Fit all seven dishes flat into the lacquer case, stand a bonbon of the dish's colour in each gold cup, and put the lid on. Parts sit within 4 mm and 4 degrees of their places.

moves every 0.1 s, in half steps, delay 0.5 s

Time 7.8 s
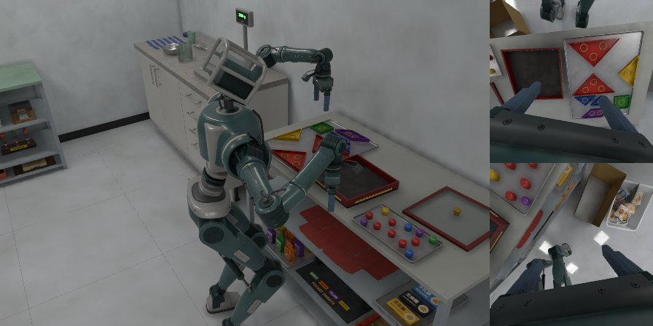C531 R561727560500600500488500401110e510701513 L573699695499600500479500598110e516656743

B503501499
B502501499
hold
hold
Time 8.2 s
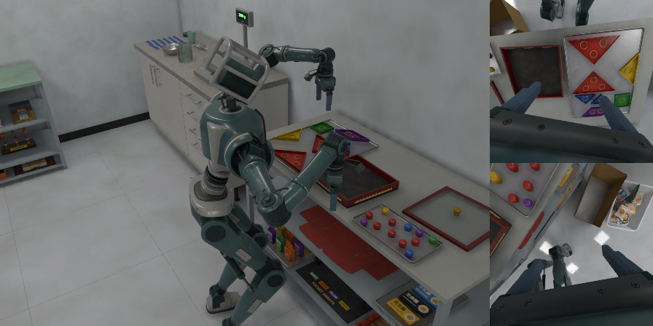C531 R562727561500600500488500401110e511701514 L575699696499600500479500598110e518656745

hold
hold
hold
hold
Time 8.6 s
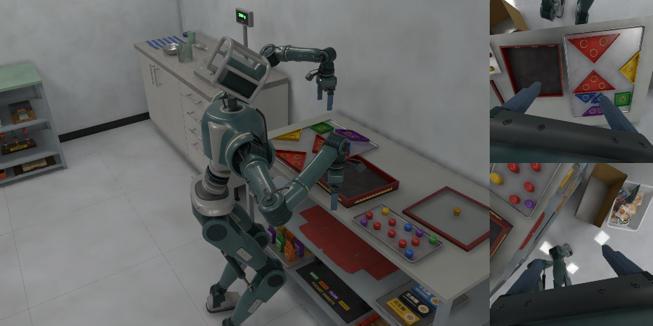C531 R563727561500600500488500401110e512701515 L576699697500600500479500598110e520656745

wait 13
L496510511500492500460
L491524525500482500460
L483544546500466500460
L474560560500454500460
L470570574500446500460
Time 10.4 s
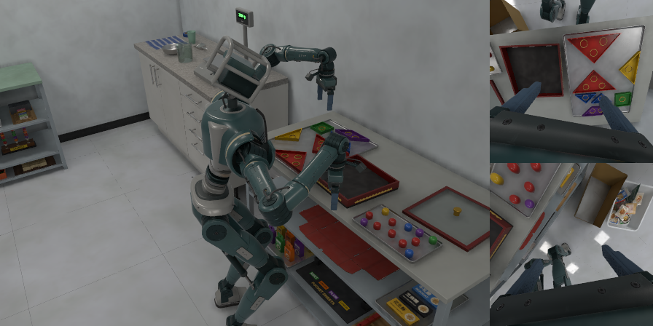C531 R563727561500600500488500401110e511701515 L576699697500600500479500598110e520656745

L469572576500442500465e450528558
L471572576500442500500e449528553
L471572576500442500500e450532549
L469574578500442500500e448536547
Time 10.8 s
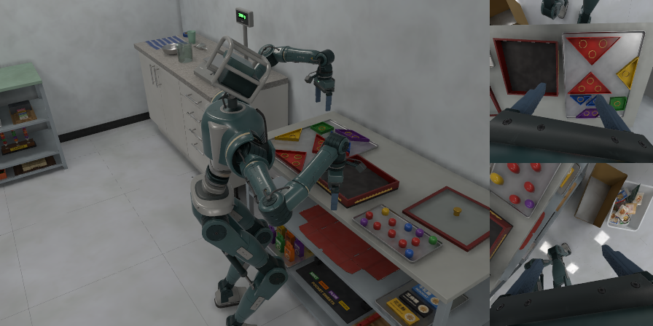C531 R563727561500600500488500401110e511701515 L574704702500600500467499594088e517658750

L469574576500442500500
L469572576500442500500
L469572576500442500500
L471574576500442500500e450558535
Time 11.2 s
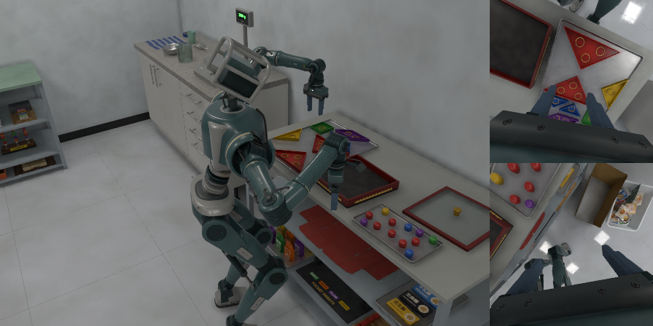C531 R563727561500600500488500401110e511701515 L567720719500600500429500570047e505666765

L471574576500442500500e449566533
L471574578500442500500e450564527
L469572578500442500500
L469572576500444500500
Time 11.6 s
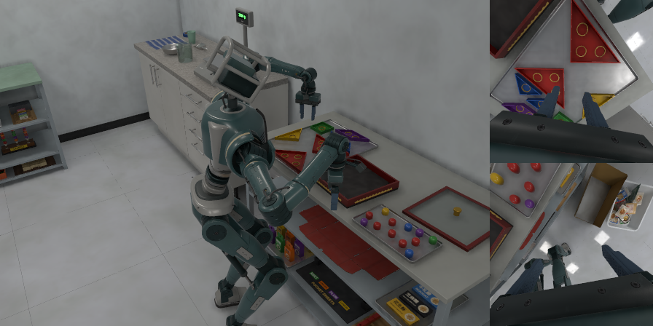C531 R563727561500600500488500401110e511701515 L561736735500600500406500535044e494675773

L472568572500446500500e459544511
L475560565500452500500e464536507
L480548553502460500500e477522504
L487532534502474500500
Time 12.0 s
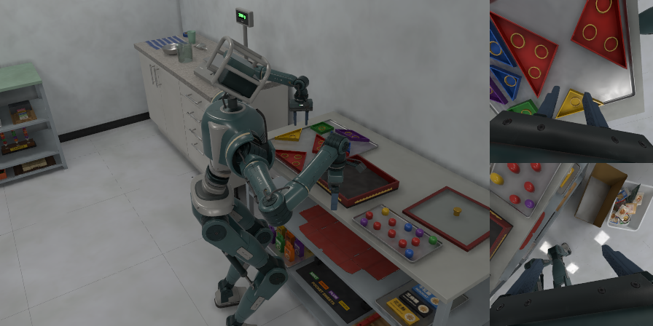C531 R563727561500600500488500401110e512701515 L555749749500600500400500499044e486685778

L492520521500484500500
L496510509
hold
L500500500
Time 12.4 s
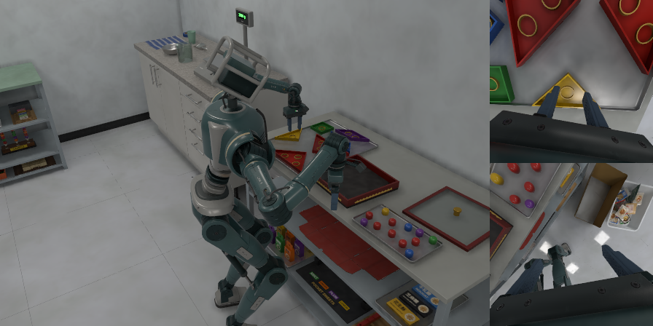C531 R563727561500600500488500401110e511701515 L549764764500600499408499461044e477693780

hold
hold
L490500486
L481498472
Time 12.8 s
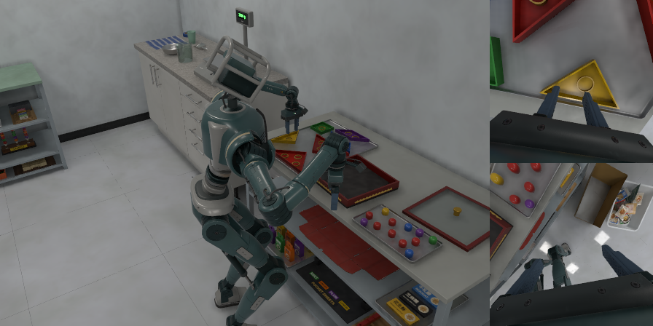C531 R563727561500600500488500401110e511701515 L547769770500600500415500448044e475695781

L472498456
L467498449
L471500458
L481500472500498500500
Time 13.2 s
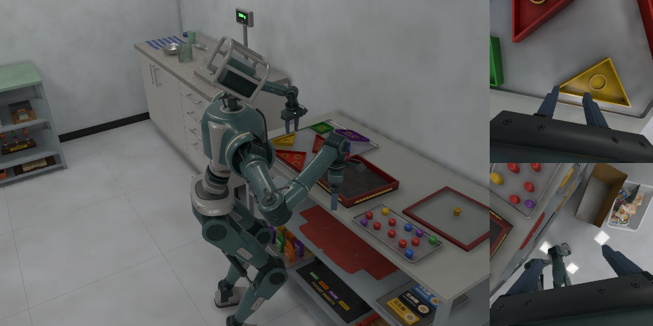C531 R563727561500600500488500401110e511701515 L547769769500600500414500448044e475695781

hold
L497500495500500500500
hold
hold
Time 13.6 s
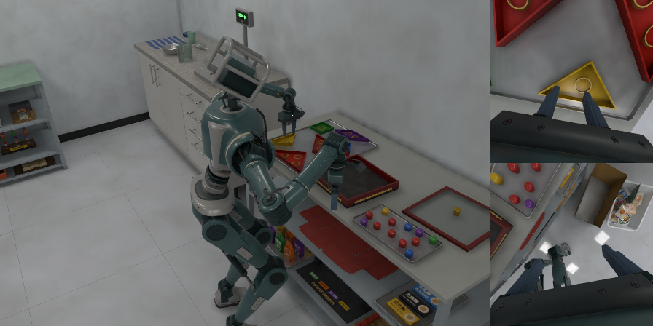C531 R563727561500600500488500401110e511701515 L542768762500600500414500448044e471696781

L500512500
L498524500
L498530500500500502500
L500530500
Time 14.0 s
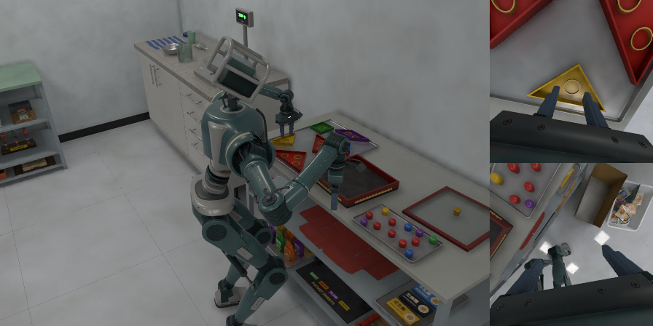C531 R563727561500600500488500401110e511701515 L539768758500600500415500448044e469697781

L500524500
L500520500
L500510500
hold
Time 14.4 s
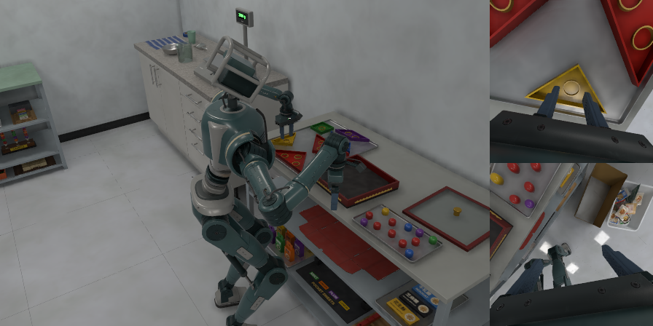C531 R563727561500600500488500401110e511701515 L539771758500600500415500448044e470697781

hold
L500500500500500500495
hold
L500500500500500500495
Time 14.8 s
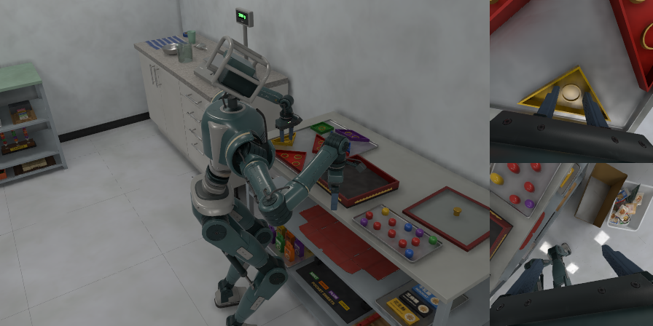C531 R563727561500600500488500401110e511701515 L539776758499600500415499448044e472698781

L500500500500500500495
L500500500500500500495
hold
L500496500500500500495
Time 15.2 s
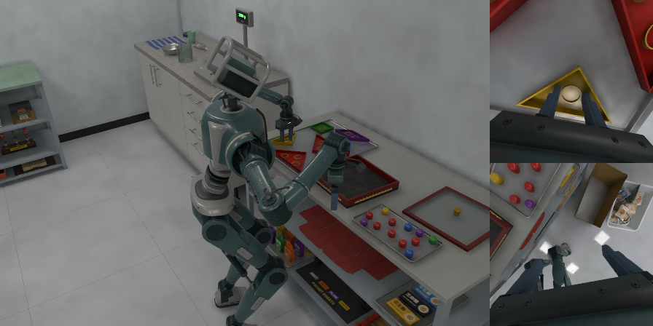C531 R563727561500600500488500401110e511701515 L539777758499600500415499448039e472698781

L500482500
L500466498500500500504
L501448496
L503438493500502500500
L514444470500506500500
L525462442500512500500
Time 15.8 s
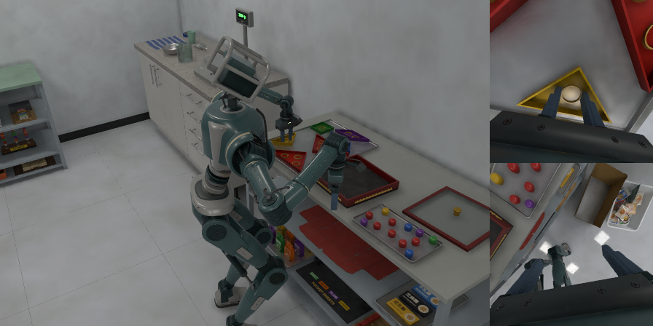C531 R563727561500600500488500401110e511701515 L539775758499600500415499448036e471698781

L539480416500516500500
L546494401500518500500
L547500393498520500500
L547500391498520500500e605474471
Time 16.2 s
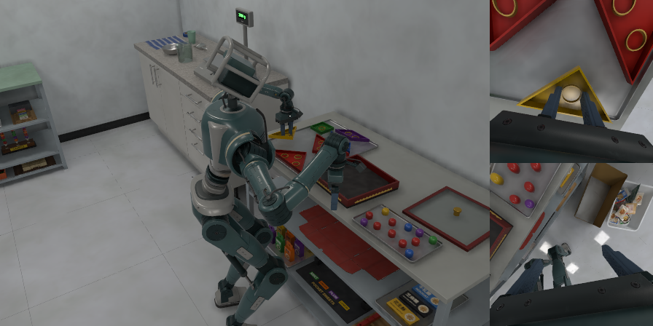C531 R563727561500600500488500401110e511701515 L540765757500600500414500449036e470697781

L547498393498520500500e610472458
L547498393500520500500
L547500393500522500500
L547500393498522498500
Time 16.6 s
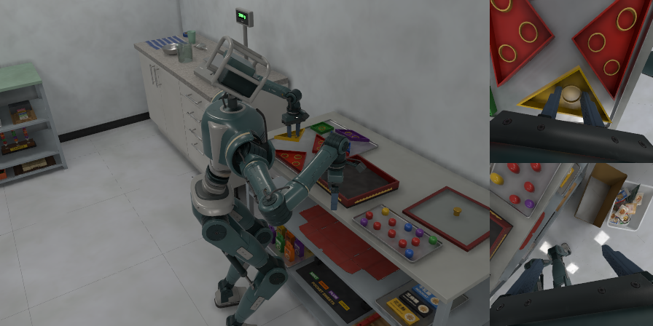C531 R563727561500600500488500401110e511701515 L548762739499600500409499459036e483693780

L547498395498520498500
L547498395500520498500e586490421
L549498393500520500500
L549498393498520500500
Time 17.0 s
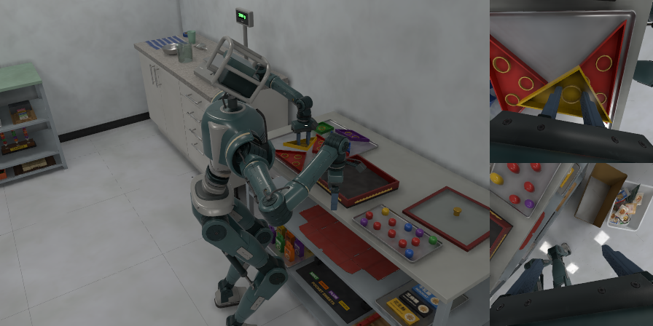C531 R563727561500600500488500401110e512701515 L559762713499600500403499475036e512687768

L547500395498520500500
L547498395500520498500
L547498393500520498500
L549498393500520498500
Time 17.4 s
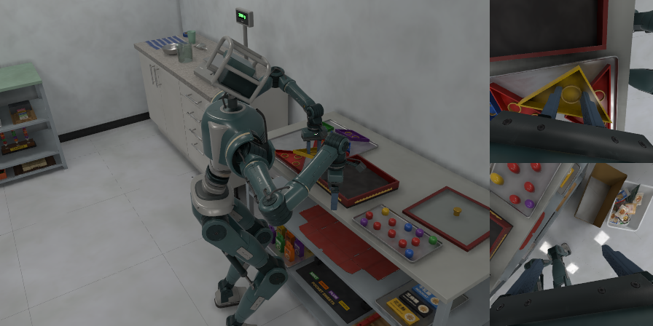C531 R563727561500600500488500401110e512701515 L569761691499600500401500489036e530686752

L549500395500520500500
L549500395498520500500
L546502397498520500500
L546506401500520498500
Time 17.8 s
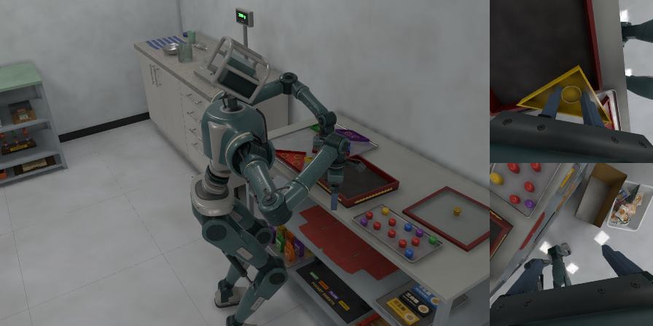C531 R563727561500600500488500401110e512701515 L579761669500600500400500504036e542688733

L541512412500518498500
L534518429500514498500
L525516454500510498500
L517512473
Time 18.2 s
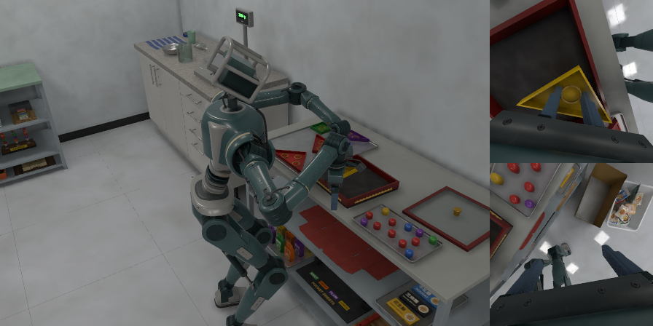C531 R563727561500600500488500401110e512701515 L587761650499600500401499516036e548691715

L510506490
hold
hold
hold
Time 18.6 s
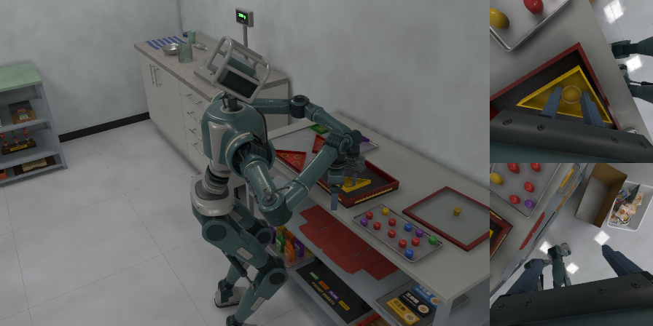C531 R563727561500600500488500401110e512701515 L595764631499600500404499529036e547698688

hold
hold
L498502498500502500500
L497502495
L493504493
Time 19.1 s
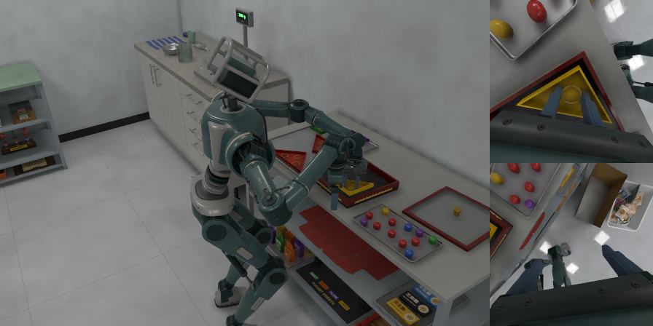C531 R563727561500600500488500401110e512701515 L596765630500600500404500529036e547699686

L493504493
L495506493
L499508496
L498510498
L498510500
L500510500
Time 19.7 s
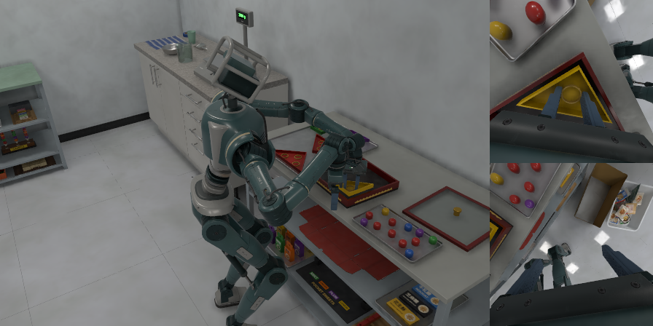C531 R563727561500600500488500401110e511701515 L595766629500600500405500530036e547700685

L502512500
L500512500
L500510500
L500510500
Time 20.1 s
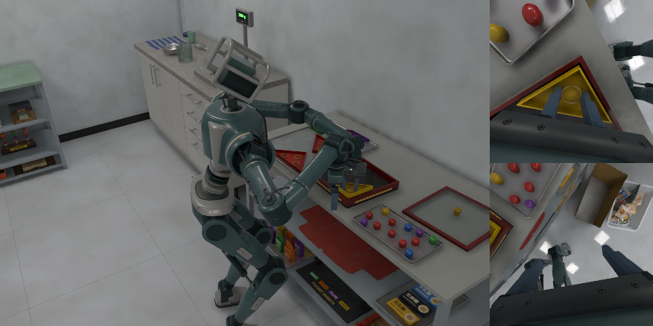C531 R563727561500600500488500401110e511701515 L595767628500600500405500530036e547701685

L500510500
L500510500
L500510498
L498510498
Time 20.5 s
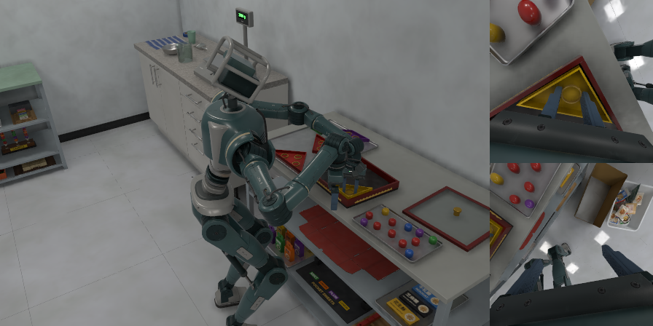C531 R563727561500600500488500401110e511701515 L595770628500600500405500530036e546702684

L498510498
L498512498
L500512498
L500510498e498516498
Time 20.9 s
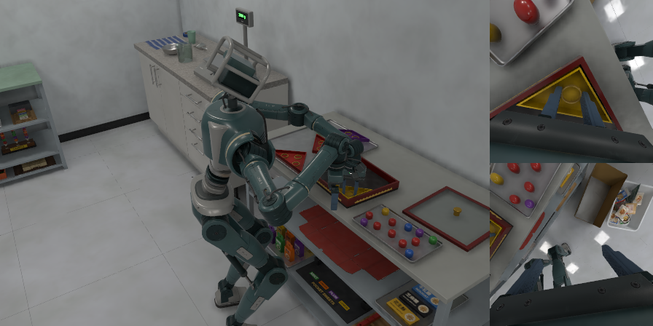C531 R563727561500600500488500401110e511701515 L595772628500600500405500530036e546703684

L500506500e500516500
L500500500e502498498
Le502494498
hold
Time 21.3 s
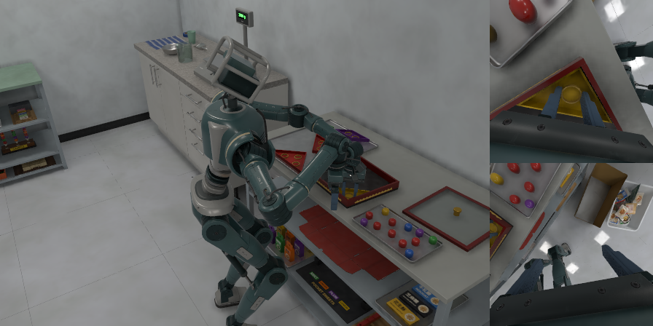C531 R563727561500600500488500401110e511701515 L595774627500600500405500530036e546705683

hold
hold
hold
L500500500500500500510
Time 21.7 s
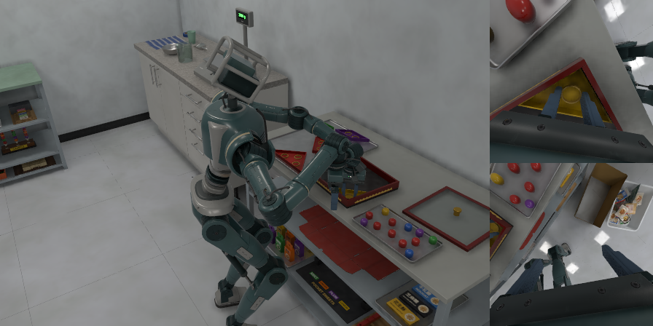C531 R563727561500600500488500401110e512701515 L595775627500600500405500530036e546706683

L500500500500500500507
hold
hold
L500498500
L500484500
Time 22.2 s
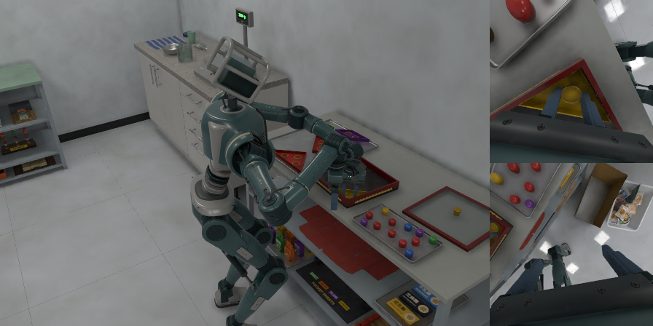C531 R563727561500600500488500401110e512701515 L595775627500600500405500530036e546706683

L500468500
L497446504500496500500
L492434511500488500511
L482446531500470500500
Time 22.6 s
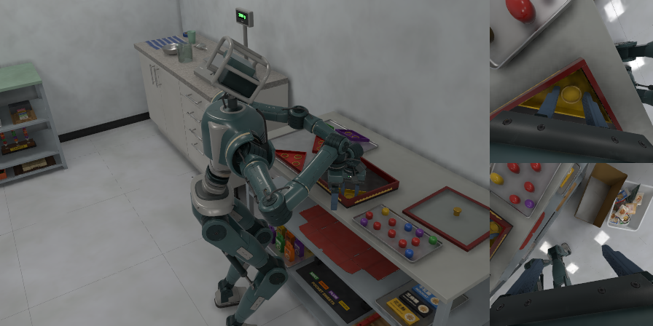C531 R563727561500600500488500401110e512701515 L595775627500600500405500530043e546706683

L471472547500452500500
L464494562500436502500
L460502570500428502500
L457504573500424502500
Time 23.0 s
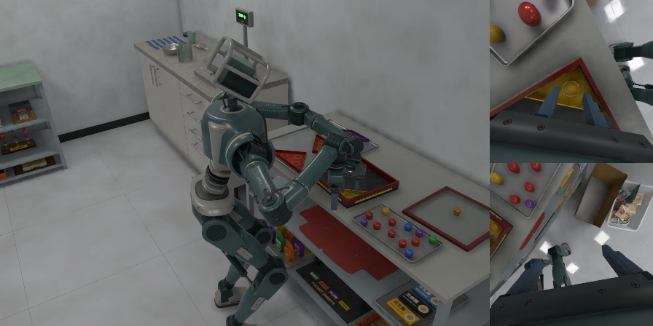C531 R563727561500600500488500401110e512701515 L594765628500600500404500527048e547700686

L455502573500424500500
L455502573500424500500
L455504573500424500500
L457504573500426502500
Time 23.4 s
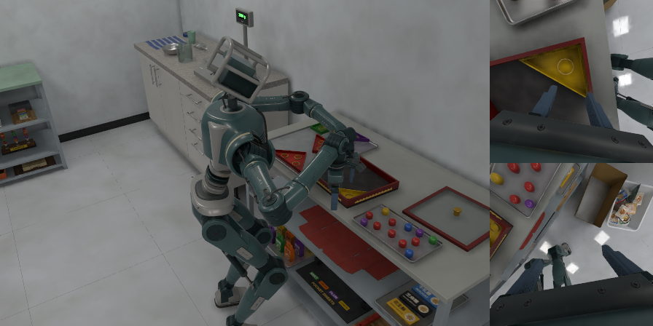C531 R563727561500600500488500401110e511701515 L587762640500600500401500485054e549694704

L455504573500424502500
L455504573500424502500
L457502573500424502500
L457504573500424502500
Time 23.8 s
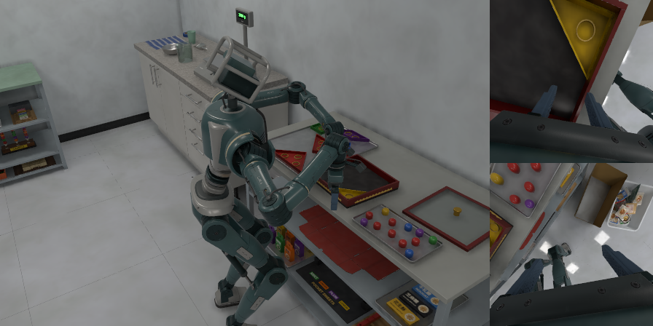C531 R563727561500600500488500401110e511701515 L578762655501600500423500436054e546691722

L457504573502424500500
L455504573502426500500
L457502573500426500500
L457504573500424502500
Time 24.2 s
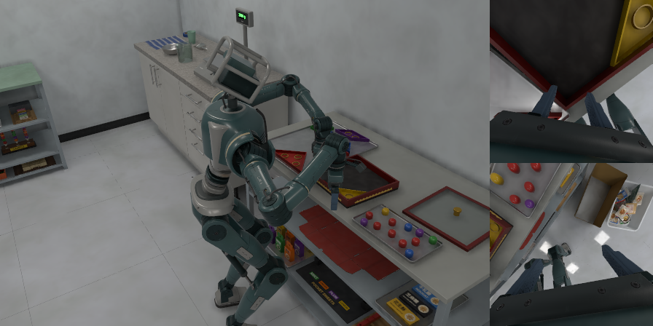C531 R563727561500600500488500401110e511701515 L569763671500600499467500406054e540688738

L457504573500424502500
L457504573500424502500e436496559
L456504571500426500500
L458506571500426500500
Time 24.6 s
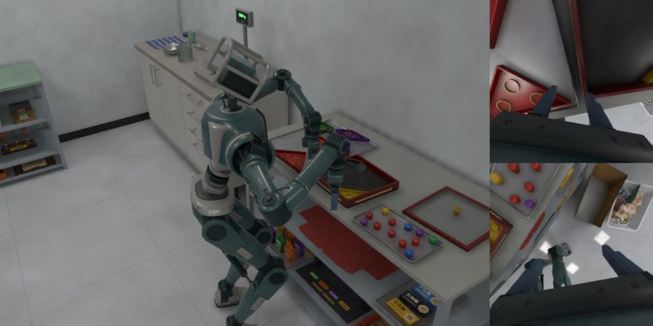C531 R563727561500600500488500401110e511701515 L560764686501600500520500402054e530687752

L458510571500428502500
L463516564502436502500
L470520551502446500500
L479516535500462500500
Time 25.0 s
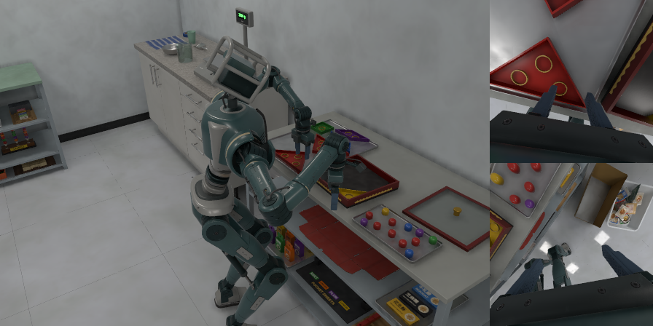C531 R563727561500600500488500401110e511701515 L551765701500600499568499427054e517687765

L486510522500476500500
L494504511
L499502504
L502500502500500500500
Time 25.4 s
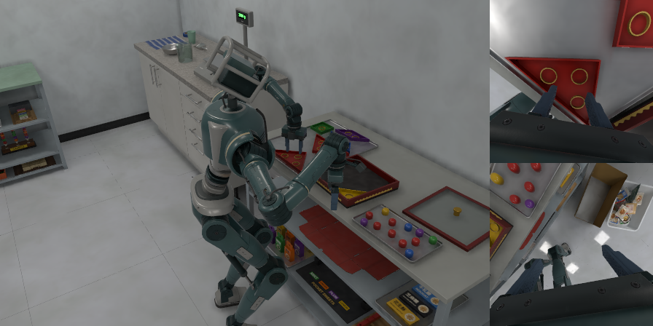C531 R563727561500600500488500401110e511701515 L543767714500600500594500465054e502690774

L500500500
L500502500
L502510500
L505520505502500502500e511500496
